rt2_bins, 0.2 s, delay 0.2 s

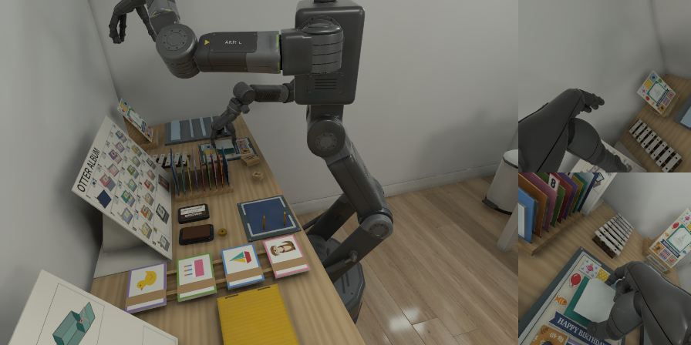R 360 -127 836, 0 0 -100, 94 35 0, 43, tips 15 7 125, 15 86 125, 6 44 68, -10 41 61, -21 40 55. L 562 -6 1267, 1 -5 -100, -100 6 -2, 96, tips 15 12 123, 21 -106 124, 4 -106 125, -13 -107 122, -28 -104 102. Base. Camera 56 984 1419, 12 -83 -54, -99 -12 -5

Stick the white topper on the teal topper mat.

0 128 129 125 104 120 128 179 128 128 128 128 128 128 128 128 128 128 128 128 128 128 128 128 128 128 128 128 128 0 128 128 128 128 128 128 128 128 128 128 128 128 128 128 128 128 128 128
